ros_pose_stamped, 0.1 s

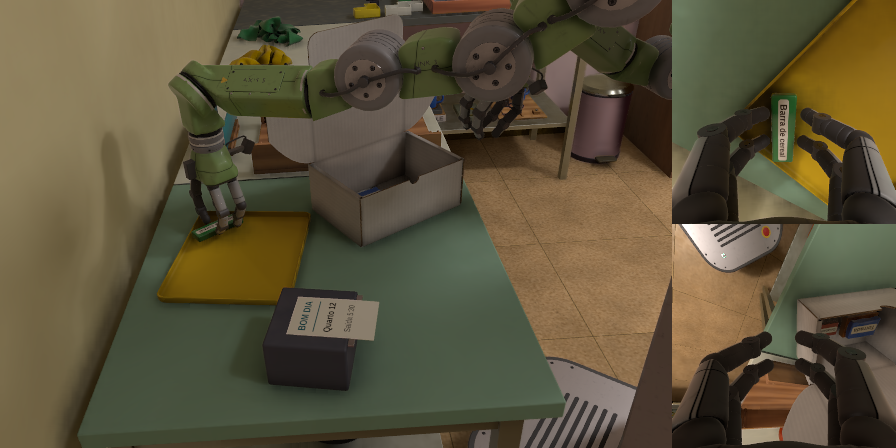R 315 2 142, 27 10 -96, 36 91 20, 25, tips 18 -20 146, 18 21 147, -18 21 147, -18 -21 146. L 655 378 25, 0 0 -100, -97 23 0, 34, tips 18 26 146, 18 -24 146, -18 -25 146, -18 24 146. Base. Camera -114 999 615, 52 -66 -54, -80 -60 -5
right_pose: {position: {x: 0.3146, y: 0.0017, z: 0.1425}, orientation: {x: 0.197, y: 0.970, z: 0.077, w: 0.121}}
right_gripper: {position: 0.0250}
right_thumb: {thumb_x: 0.0183, thumb_y: -0.0205, thumb_z: 0.1463}
right_index: {index_x: 0.0184, index_y: 0.0206, index_z: 0.1465}
right_middle: {middle_x: -0.0184, middle_y: 0.0206, middle_z: 0.1467}
right_ring: {ring_x: -0.0184, ring_y: -0.0208, ring_z: 0.1464}
left_pose: {position: {x: 0.6551, y: 0.3780, z: 0.0250}, orientation: {x: -0.619, y: 0.785, z: -0.001, w: 0.000}}
left_gripper: {position: 0.0336}
left_thumb: {thumb_x: 0.0184, thumb_y: 0.0256, thumb_z: 0.1459}
left_index: {index_x: 0.0184, index_y: -0.0240, index_z: 0.1461}
left_middle: {middle_x: -0.0184, middle_y: -0.0245, middle_z: 0.1461}
left_ring: {ring_x: -0.0184, ring_y: 0.0242, ring_z: 0.1462}
base: {forward: 0.0000, left: 0.0000, turn_left: 0.000}

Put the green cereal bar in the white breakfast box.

right_pose: {position: {x: 0.3148, y: 0.0016, z: 0.1424}, orientation: {x: 0.197, y: 0.970, z: 0.077, w: 0.121}}
right_gripper: {position: 0.0247}
right_thumb: {thumb_x: 0.0183, thumb_y: -0.0206, thumb_z: 0.1462}
right_index: {index_x: 0.0184, index_y: 0.0204, index_z: 0.1468}
right_middle: {middle_x: -0.0184, middle_y: 0.0207, middle_z: 0.1467}
right_ring: {ring_x: -0.0184, ring_y: -0.0204, ring_z: 0.1463}
left_pose: {position: {x: 0.6545, y: 0.3785, z: 0.0177}, orientation: {x: -0.619, y: 0.786, z: -0.001, w: 0.001}}
left_gripper: {position: 0.0361}
left_thumb: {thumb_x: 0.0184, thumb_y: 0.0264, thumb_z: 0.1461}
left_index: {index_x: 0.0184, index_y: -0.0256, index_z: 0.1462}
left_middle: {middle_x: -0.0184, middle_y: -0.0261, middle_z: 0.1464}
left_ring: {ring_x: -0.0184, ring_y: 0.0257, ring_z: 0.1461}
base: {forward: 0.0000, left: -0.0001, turn_left: 0.000}
